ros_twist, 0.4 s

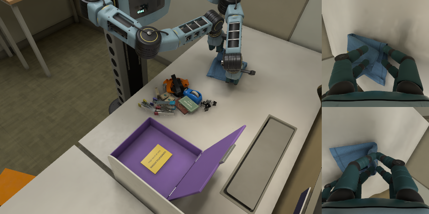R 358 242 876, -11 50 -86, -39 78 50, 0, tips 19 -3 132, 19 6 133, -19 8 132, -19 -8 132. L 505 225 797, -17 59 -79, 35 -71 -61, 30, tips 19 23 131, 19 -23 131, -19 -23 131, -19 23 131. Base. Camera 913 -600 1563, -49 41 -77, 65 76 0

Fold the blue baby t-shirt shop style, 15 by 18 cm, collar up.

right_twist: {linear: {x: 0.000, y: 0.000, z: 0.000}, angular: {x: 0.00, y: 0.00, z: 0.00}}
right_gripper: {position: 0.000}
right_thumb: {thumb_x: 0.000, thumb_y: 0.000, thumb_z: 0.000}
right_index: {index_x: 0.000, index_y: 0.000, index_z: 0.000}
right_middle: {middle_x: 0.000, middle_y: 0.000, middle_z: 0.000}
right_ring: {ring_x: 0.000, ring_y: 0.000, ring_z: 0.000}
left_twist: {linear: {x: -0.015, y: 0.035, z: -0.011}, angular: {x: 0.00, y: 0.00, z: 0.00}}
left_gripper: {position: 0.030}
left_thumb: {thumb_x: 0.000, thumb_y: 0.000, thumb_z: 0.000}
left_index: {index_x: 0.000, index_y: 0.000, index_z: 0.000}
left_middle: {middle_x: 0.000, middle_y: 0.000, middle_z: 0.000}
left_ring: {ring_x: 0.000, ring_y: 0.000, ring_z: 0.000}
cmd_vel: {linear: {x: 0.000, y: 0.000}, angular: {z: 0.000}}
